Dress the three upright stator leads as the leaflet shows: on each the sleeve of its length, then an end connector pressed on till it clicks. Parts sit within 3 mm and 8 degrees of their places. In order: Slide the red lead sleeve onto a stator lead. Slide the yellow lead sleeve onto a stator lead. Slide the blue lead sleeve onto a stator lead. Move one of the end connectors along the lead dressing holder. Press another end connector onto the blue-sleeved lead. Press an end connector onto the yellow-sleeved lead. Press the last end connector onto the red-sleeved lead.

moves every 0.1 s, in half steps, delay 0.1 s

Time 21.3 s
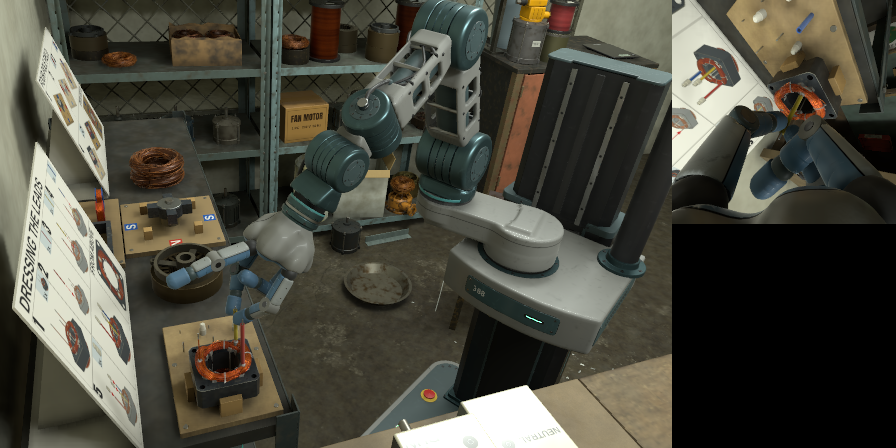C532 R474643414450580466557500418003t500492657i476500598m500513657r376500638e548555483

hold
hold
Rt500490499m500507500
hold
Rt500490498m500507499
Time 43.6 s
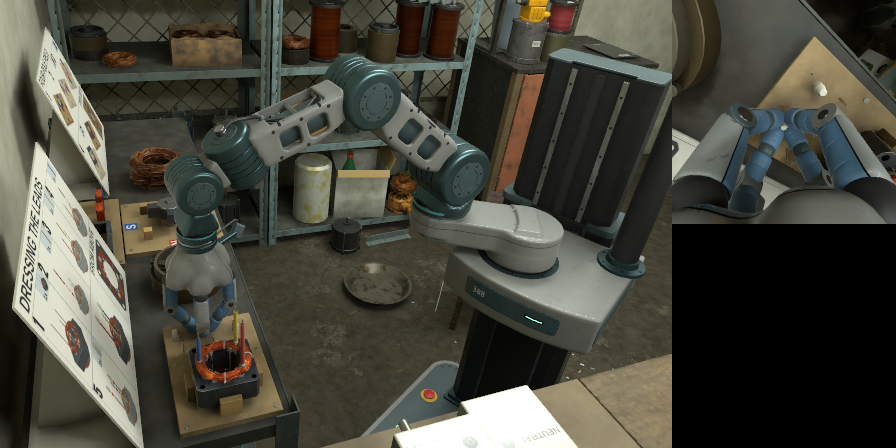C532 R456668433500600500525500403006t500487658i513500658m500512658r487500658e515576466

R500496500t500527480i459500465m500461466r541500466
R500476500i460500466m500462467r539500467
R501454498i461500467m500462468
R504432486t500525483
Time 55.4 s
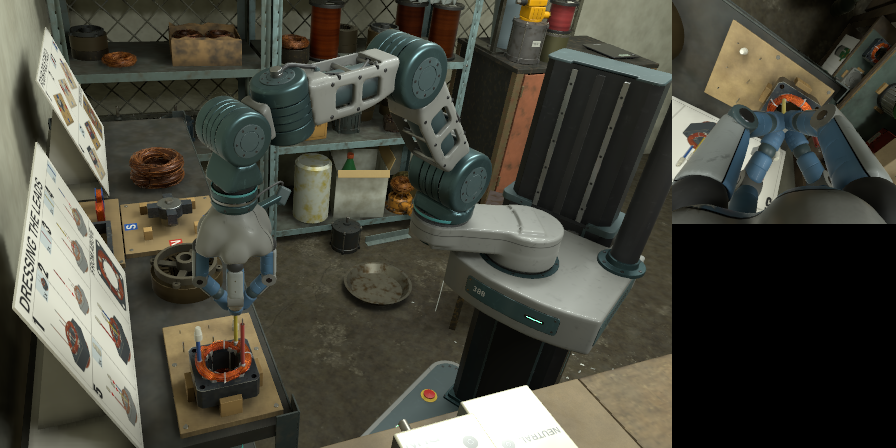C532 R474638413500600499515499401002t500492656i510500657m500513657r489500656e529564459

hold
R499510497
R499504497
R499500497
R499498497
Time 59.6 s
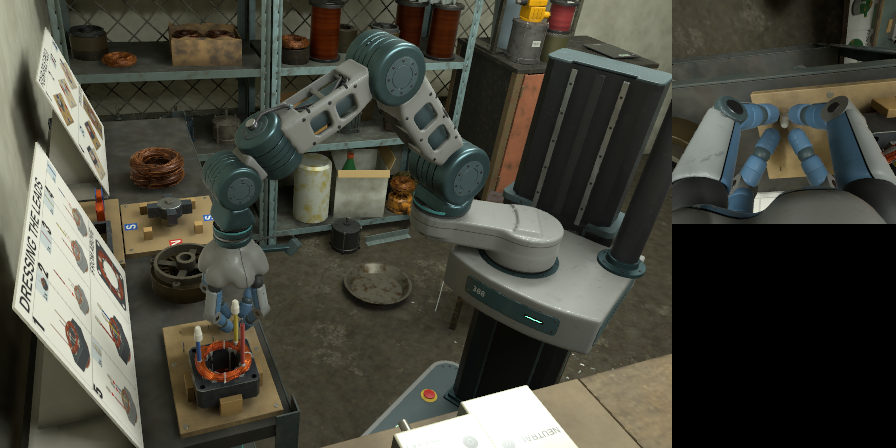C532 R470668437500600500450500414022t500479658i520500657m500520657r480500657e523566469

hold
hold
Rt500505500i496500500m500495500r505500500
hold
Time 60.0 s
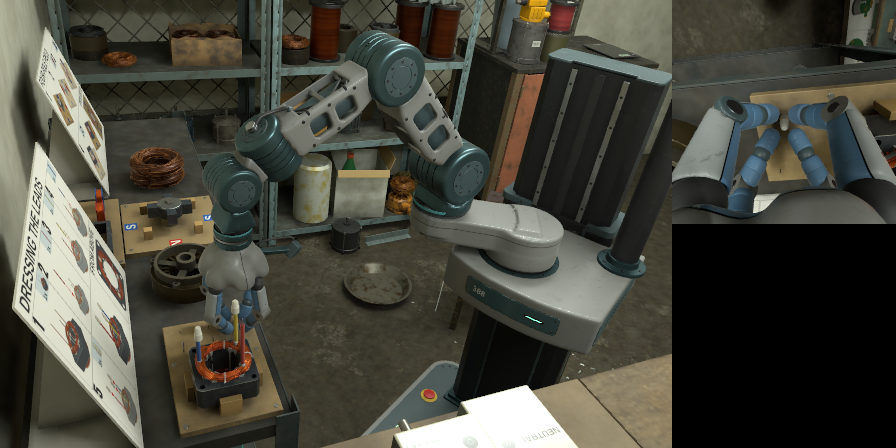C532 R470668437500600500450500413022t500479658i520500657m500520657r480500657e523567469

Rt500505500i496500500m500495500r505500500
Rt500505500i496500500m500495500r505500500
Rt500505500i496500500m500495500r505500500
Rt500505500i496500500m500495500r505500500
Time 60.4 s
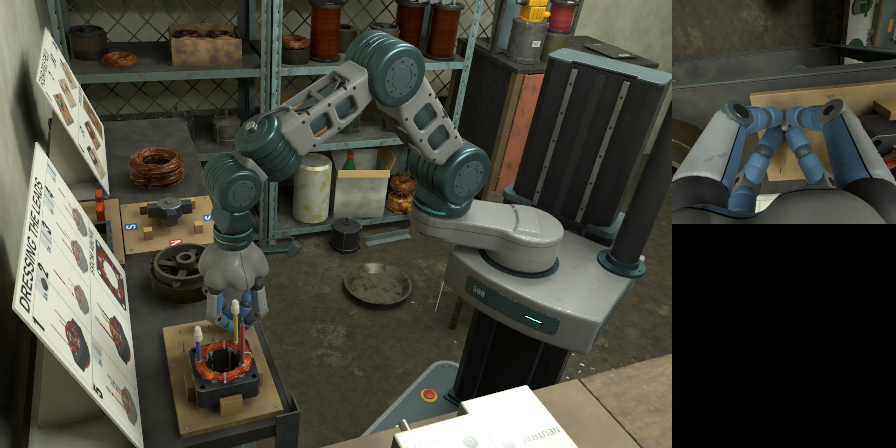C532 R470668437500600500450500413010t500486658i516500657m500514657r486500657e523567469

Rt500501500i495500500m500500499r505500500
Rt500506497i493500497m500492496r508500496
Rt500517490i478500486m500475485r524500485
Rt500526482i465500472m500463472r536500471
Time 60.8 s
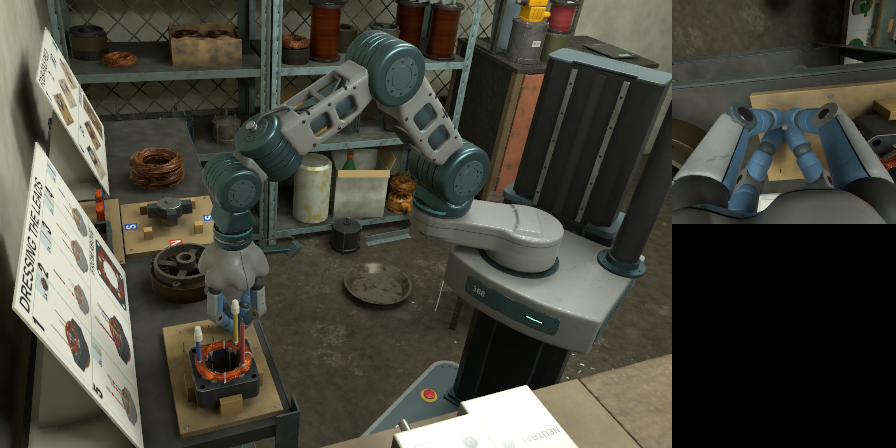C532 R470668437500600500450500414005t500489658i512500658m500512657r489500658e523567469

R500496500t500528480i461500467m500460467r539500466
R501478498i462500468
R501454498t500526481r538500467
R502430489500498500500
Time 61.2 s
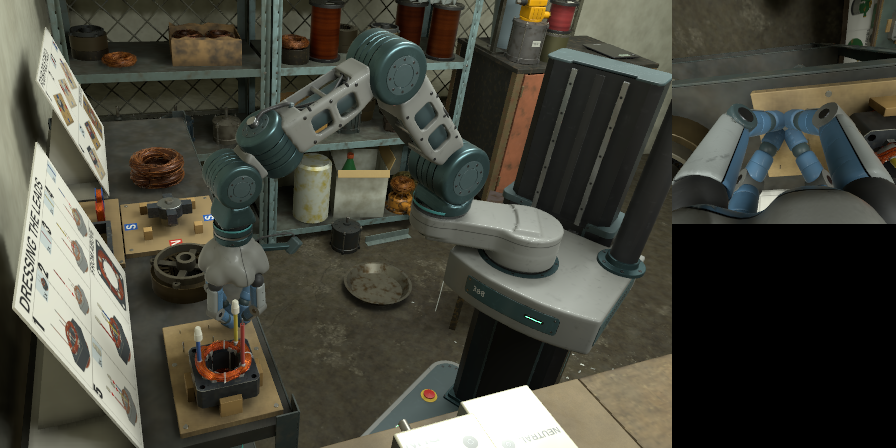C532 R470666437500600500450500413002t500490657i511500657m500511657r491500657e524566469

R504416479500496500500
R508410465500492500500
R510412454500490500500
R512416444500490500500
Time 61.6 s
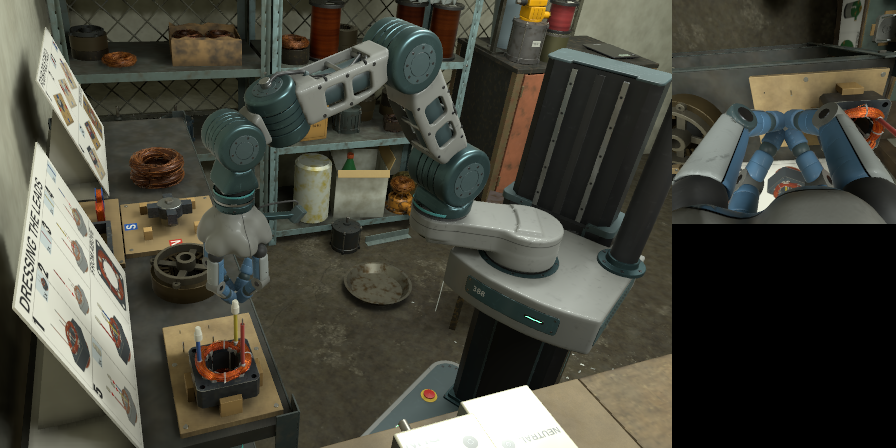C532 R471647431499600500454499411002t500491656i511500657m500511657r491500657e529561469

R516422434501490498500
R517430425501490498500
R518438421500492500500
R518450421500492500500
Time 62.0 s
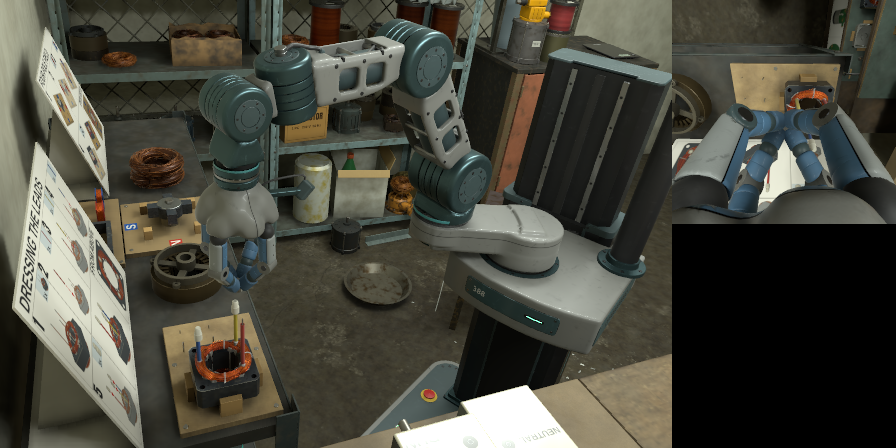C532 R474632419500600500459500409002t500491656i511500657m500511657r491500657e531560463

R518464428500494500500t500525483
R514488442501496498500
R509504460
R504508479500498500500
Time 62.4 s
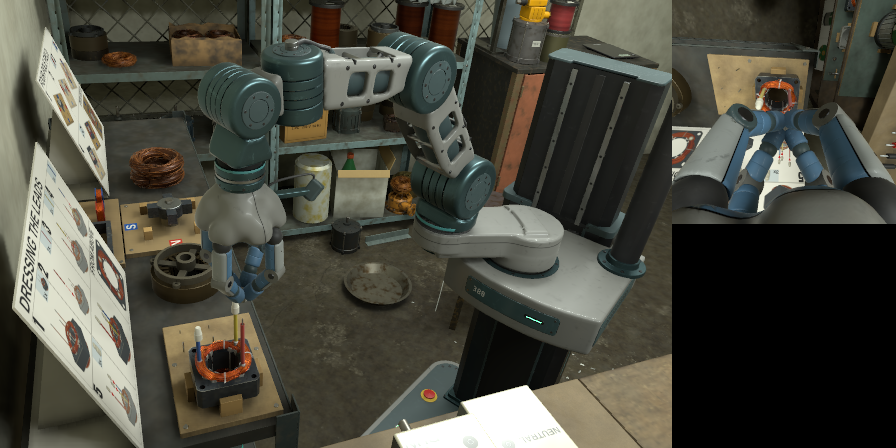C532 R478625403500600500464500407002t500491656i511500657m500511657r491500657e531562452

hold
hold
Ri462501467m500460466r538501468
R500502500
R500508500
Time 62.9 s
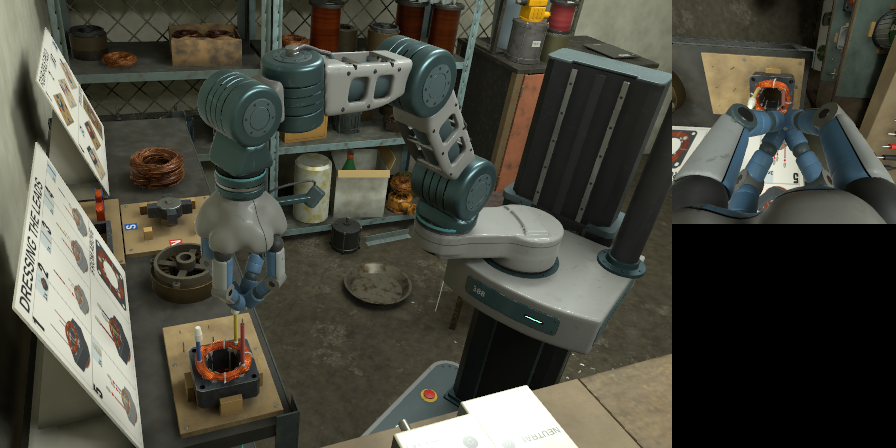C532 R478625402500600500464500407002t500491656i511500657m500511657r491500657e531563450

R500516500
R500520500
R500520500
R500516500i462501467r538501468
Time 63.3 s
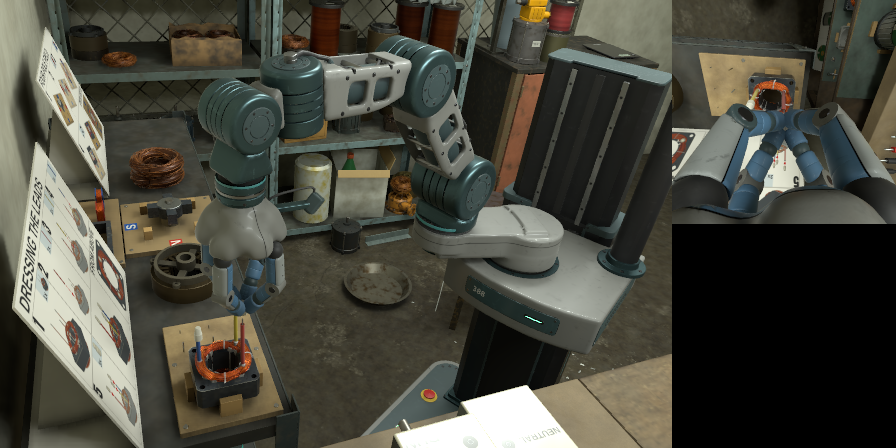C532 R478628402500600500464500407002t500491656i511500657m500511657r491500657e531563451

R502514501t500524483i461501467r538501468
R500512500i461501467m501460466r538501468
R499512502i461501467m501460466r538501468
R500514500i461501467m501460466r538501468
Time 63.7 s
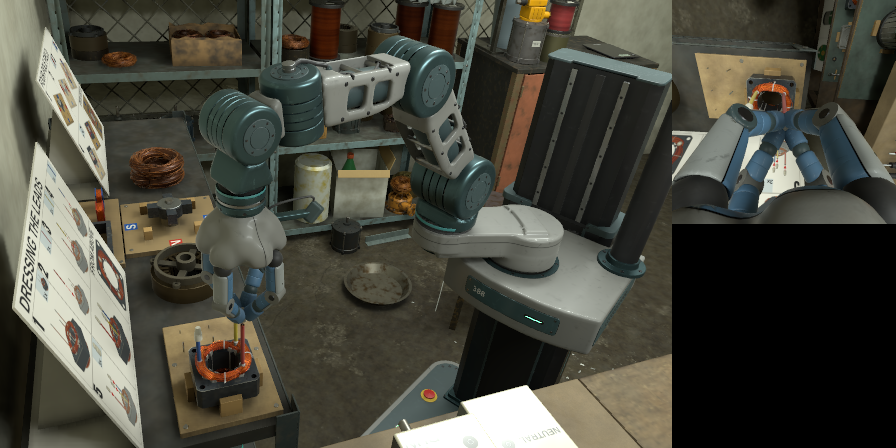C532 R478631402500600500464500407002t500491656i511500657m500511657r491500657e531563451

R500516500i461501467r538501468
R500518500i461502467r538502468e495508504
R500520500t500524484i461502467m501460466r538502468
R501518498i461502467m501460466r538502468
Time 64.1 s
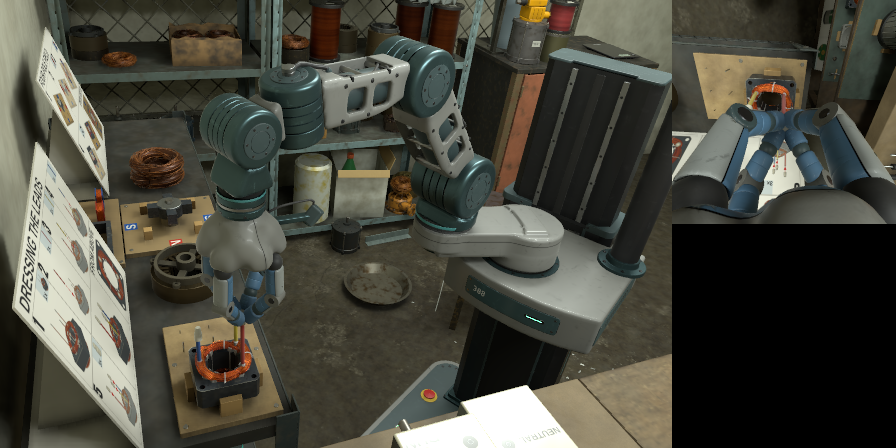C532 R478633402500600500464499407002t500491656i511500657m500511657r491500657e530564451

R501514498i461502467r538502468
Ri461502467m501460466r538502468
Ri461502467m501460466r538502468
R501508498i461502467m501460466r538502468
R501504498i461502467m501460466r538502468
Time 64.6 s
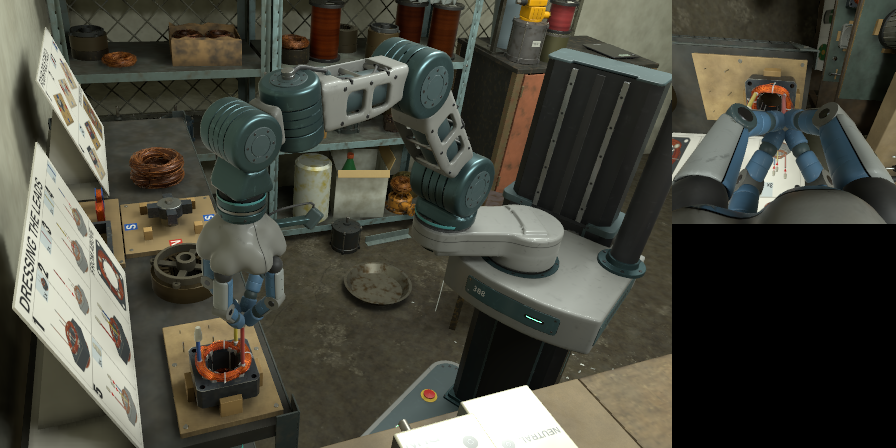C532 R478634402499600499464499407002t500491656i511500657m500511657r491500657e530564451

R501500498i461502466m501460466r538502467
R501496498i461502466m501460466r538502467
Ri461502467m501460466r538502468
Ri461502466m501460465r538502467
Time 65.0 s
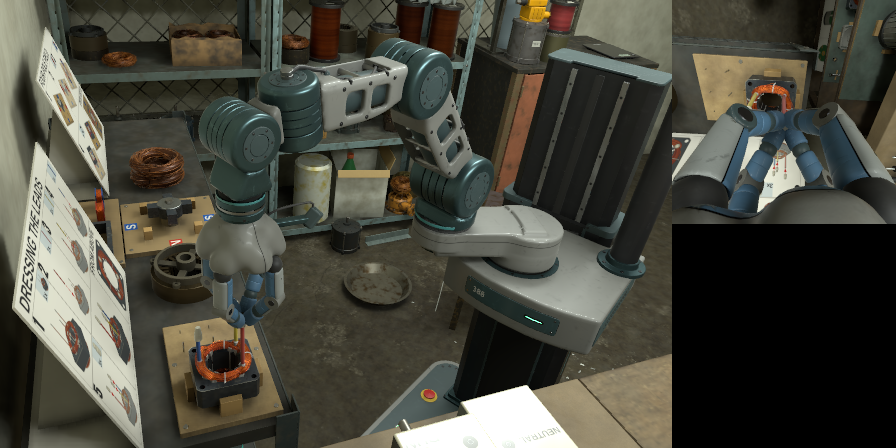C532 R478633402500600500464500407002t500490656i511500657m500511657r491500657e530564451

Ri461502466m501460465r538502467
Ri461502466m501460465r538502467
Rt500518489i469502476m501468476r530502477
R500498500t500506497i488501494m500488494r511501494
R500500500t500499500i501500500m500501500r499500500
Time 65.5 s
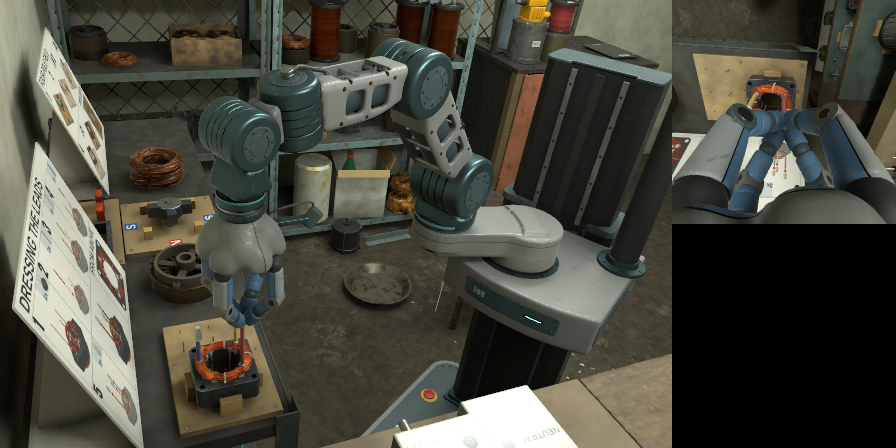C532 R478633402500600500464500407002t500490656i512500657m500511657r491500657e530564451

Rt500497500i503500500m500503500r497500500
R500502500t500496499i505500499m500505499r496500499
R500500500t500490499i510500499m500510499r489500499
R500492500t500491500i508500500m500508500
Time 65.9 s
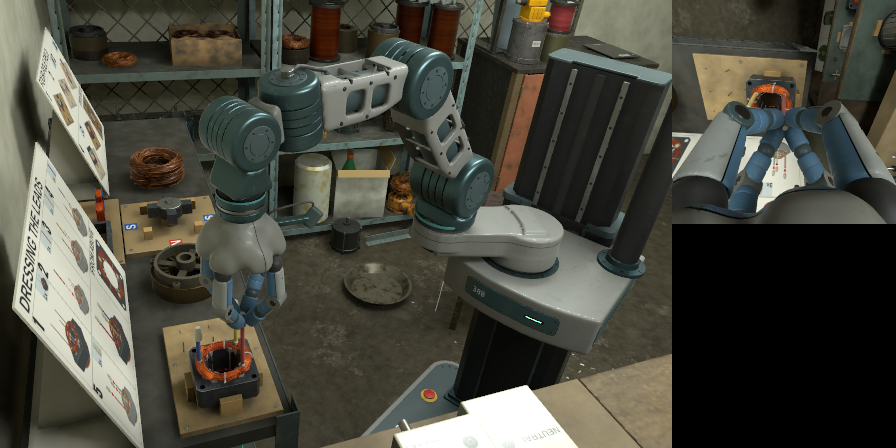C532 R478633402500600500464500407009t500487657i515500657m500514657r487500657e530564451

R500474500t500494501i504500501r493500501
R502458501498500503500i501500501r498500501
R509454508490500512500
R516456515479500522500
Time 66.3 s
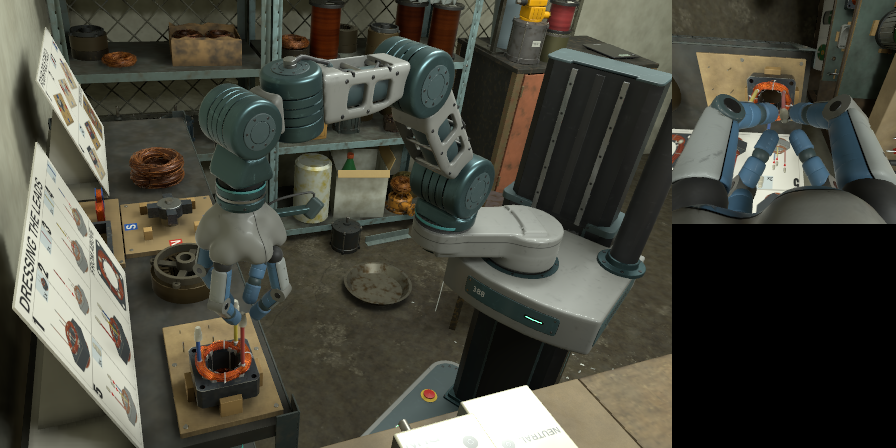C532 R478628402499600499464499407026t500478657i522500657m500522657r478500657e531563452

R520462520474500526500
R522472521474500526500
R525480521475500527500
R527482525475500527500
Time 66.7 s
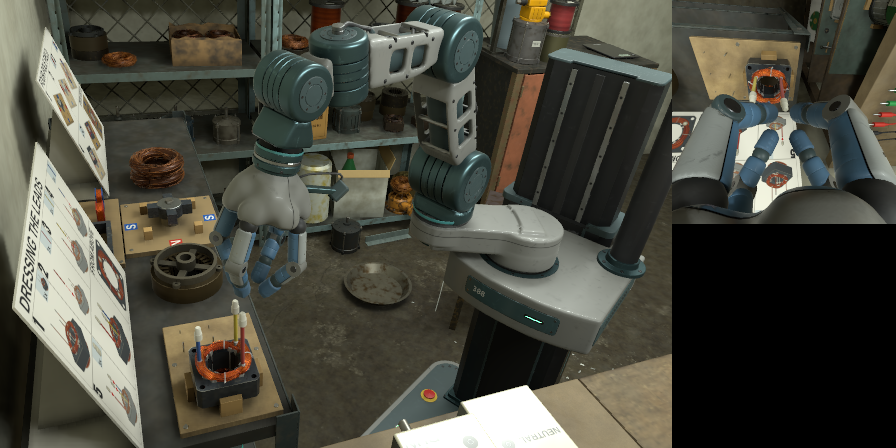C532 R481620405481597482466477409026t500478657i522500658m500522657r478500658e544554468

R528484527474500526500
R528488527474500526500
R531490529475500524500
R533492531478500524500
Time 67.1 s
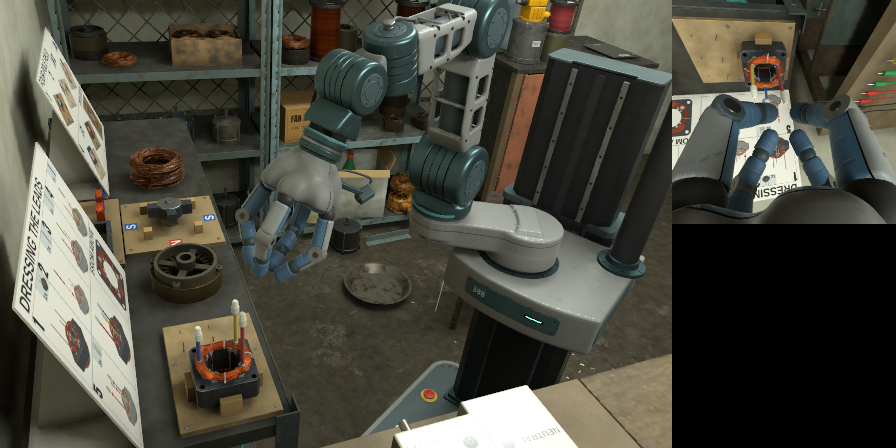C532 R486617410462585465473453416026t500478657i522500658m500522657r478500658e558550487

R522494521486498515500
R507498507
hold
hold
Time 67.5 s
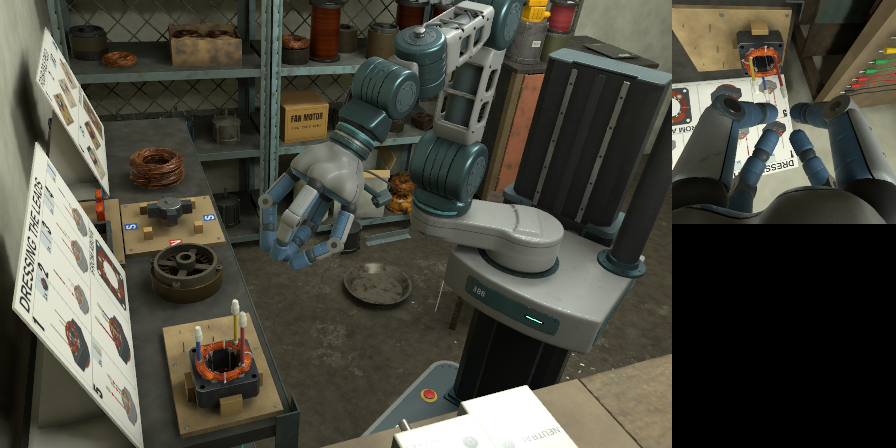C532 R491615414453576455480441421026t500478657i522500658m500522657r478500658e565550498

hold
hold
hold
hold
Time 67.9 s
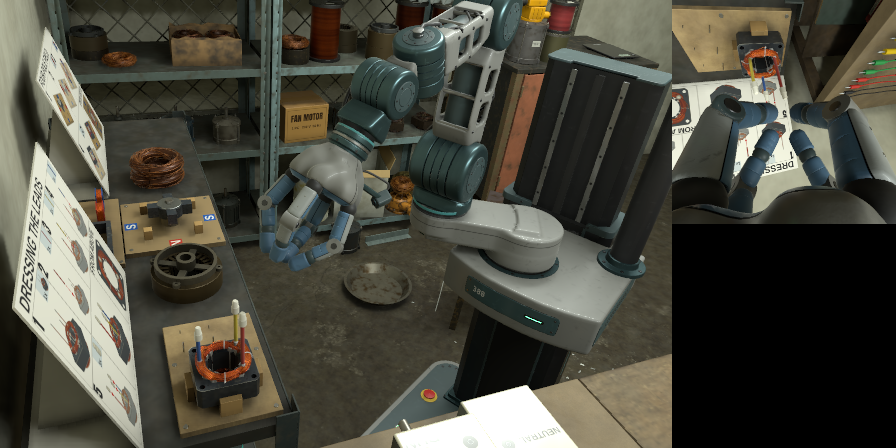C532 R491615414453576456480442421026t500478657i522500658m500522657r478500658e565550498

hold
hold
hold
hold
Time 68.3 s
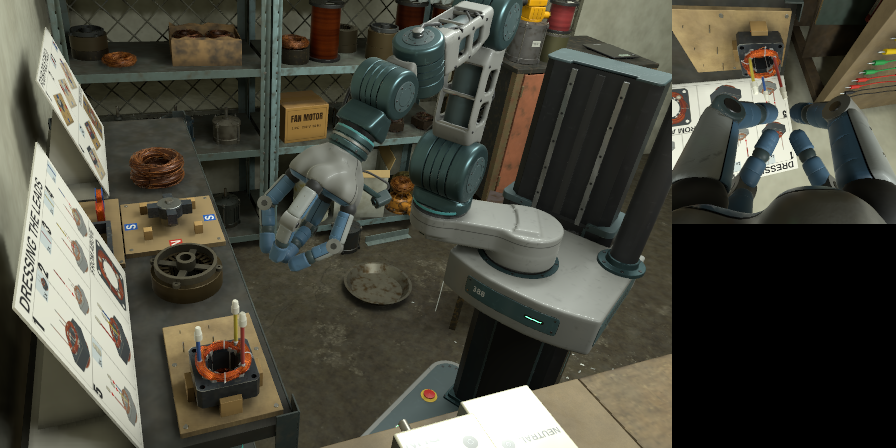C532 R491615414453576456480442421026t500478657i522500658m500522657r478500658e565550498

hold
hold
hold
hold
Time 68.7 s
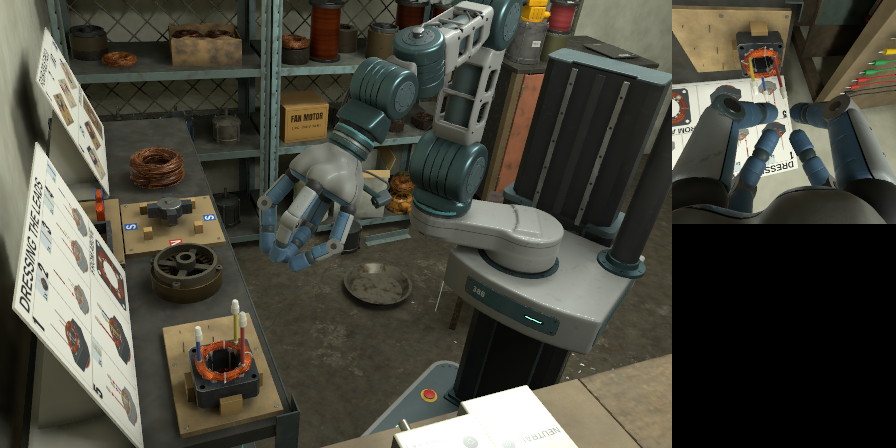C532 R491615414453576456480442421026t500478657i522500658m500522657r478500658e565550498

done
